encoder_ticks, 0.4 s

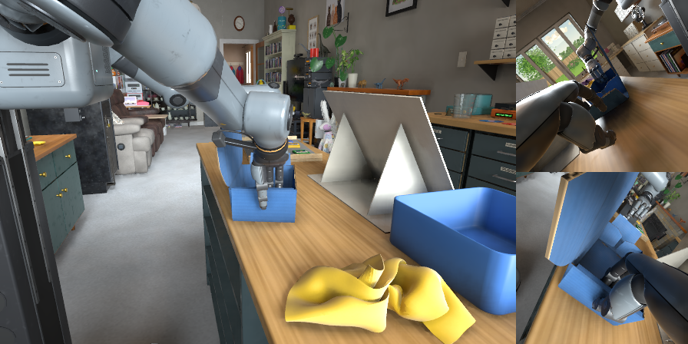R joints 40 77 -71 129 69 -32 -10, 432 -130 848, 1 1 -100, 33 95 1, 3, tips 17 37 123, 24 56 124, 6 56 123, -13 56 120. L joints 40 36 -12 52 102 -107 -97, 557 257 866, -12 -43 -90, 24 86 -44, 19, tips 21 -28 124, 27 -83 125, 6 -44 75, -13 -40 67. Torso joints 676. Base. Camera 250 -754 1096, 25 93 -27, 96 -27 -1
2508,2924,1240,3518,2838,1678,1933,3,17,37,123,24,56,124,6,56,123,-13,56,120,2500,2458,1914,2639,3204,836,939,19,21,-28,124,27,-83,125,6,-44,75,-13,-40,67,676,0,0,2048

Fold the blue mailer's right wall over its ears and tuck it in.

2504,2919,1236,3510,2835,1681,1931,0,24,73,104,22,34,113,6,47,119,-13,51,118,2519,2427,1896,2616,3187,842,925,18,21,-29,123,26,-83,125,6,-44,75,-13,-40,67,676,0,0,2048
